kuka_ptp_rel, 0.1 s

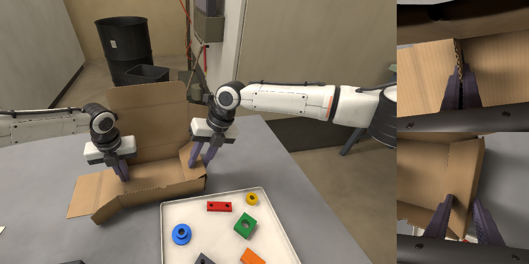R joints 88 29 -100 78 102 -64 42, 549 -83 68, 5 31 -95, 8 -95 -30, 36. L joints 94 21 -119 70 99 -63 51, 579 159 16, 10 1 -100, 8 -100 0, 2. Torso joints 356. Base. Head -10 40. Camera 151 -14 535, 76 -13 -64, -17 -98 0

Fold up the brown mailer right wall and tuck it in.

R: PTP_REL {A1 1.09, A2 -2.06, A3 -1.80, A4 0.91, A5 -3.02, A6 -1.07, A7 3.99}
R: GRIP(35.6)
L: PTP_REL {A1 0.01, A2 0.03, A3 -0.01, A4 0.05, A5 -0.01, A6 0.02, A7 0.01}
L: GRIP(0.0)
